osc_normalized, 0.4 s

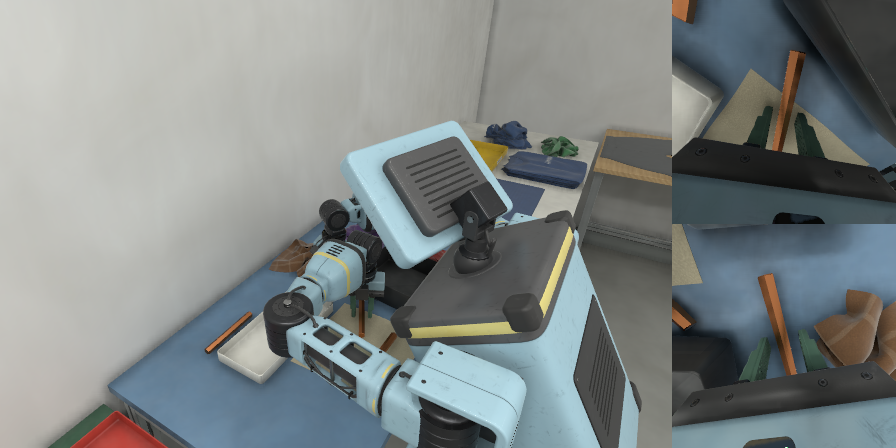R 568 -194 14, 0 1 -100, 99 17 0, 40. L 416 -98 15, 0 0 -100, -89 -46 0, 32. Base. Camera -28 707 821, 47 -72 -50, -84 -54 -1

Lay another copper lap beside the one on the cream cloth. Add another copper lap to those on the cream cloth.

[0.000, 0.000, -0.002, 0.000, 0.000, 0.000, 0.76, 0.000, 0.000, -0.001, 0.000, 0.000, 0.000, 0.78, 0.000, 0.000, 0.000]
